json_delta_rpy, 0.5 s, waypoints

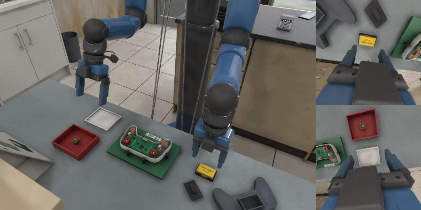R 506 -144 987, 35 0 -94, 0 -100 0, 94. L 494 289 918, 0 0 -100, 0 -100 0, 67. Base. Camera 934 371 1472, -67 -38 -64, -50 87 0

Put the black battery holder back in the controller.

{"right": {"position": {"x": 0.3, "y": -0.3, "z": -0.2}}, "left": {"position": {"x": -1.5, "y": 5.7, "z": -17.3}, "rotation": {"roll": 0.3, "pitch": 0.0, "yaw": 0.0}}, "base": {"forward": -0.1, "left": -0.1, "turn_left": 0.0}}
